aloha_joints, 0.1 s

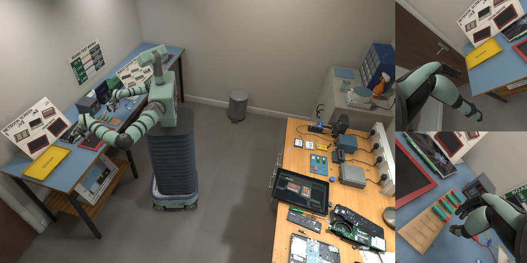R joints 23 35 -28 108 45 -104 87, 477 -235 105, -1 0 -100, 96 -28 -1, 23, tips 12 22 104, 20 57 106, 5 57 105. L joints 64 90 -53 113 97 -76 66, 480 344 343, 0 0 -100, -100 0 0, 81, tips 13 10 103, 18 -89 104, 3 -89 105. Torso joints 375. Base. Camera -226 1388 1413, -1 -72 -70, -100 2 -2
[1.114, 1.572, -0.926, 1.975, 1.686, -1.323, 1.156, 1.00, 0.013, 0.010, 0.103, 0.018, -0.089, 0.104, 0.003, -0.089, 0.105, 0.404, 0.609, -0.486, 1.882, 0.792, -1.814, 1.518, 0.28, 0.012, 0.022, 0.104, 0.020, 0.057, 0.106, 0.005, 0.057, 0.105, 0.375, 0.000, 0.000, 0.000]

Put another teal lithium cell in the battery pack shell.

[1.114, 1.573, -0.925, 1.976, 1.686, -1.321, 1.155, 1.00, 0.013, 0.010, 0.103, 0.018, -0.089, 0.104, 0.003, -0.089, 0.105, 0.461, 0.552, -0.536, 1.699, 0.678, -1.684, 1.506, 0.28, 0.012, 0.021, 0.104, 0.020, 0.057, 0.106, 0.005, 0.056, 0.105, 0.375, 0.000, 0.000, 0.000]
